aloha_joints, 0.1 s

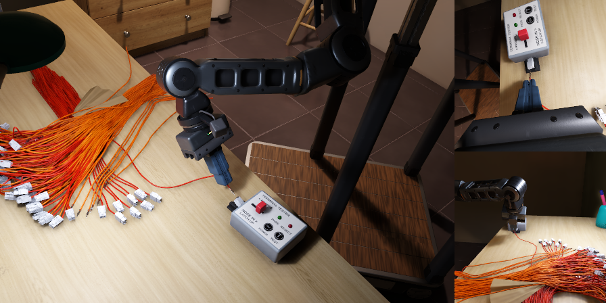R joints -110 57 82 88 -28 -115 72, 421 572 41, -49 23 -84, 58 80 -12, 1. Torso joints 303. Camera 388 1179 697, 4 -72 -69, -98 -15 10
[-1.928, 0.988, 1.431, 1.544, -0.494, -2.002, 1.252, 0.01, 0.303]

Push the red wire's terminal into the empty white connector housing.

[-1.920, 0.988, 1.416, 1.525, -0.506, -2.010, 1.248, 0.00, 0.303]
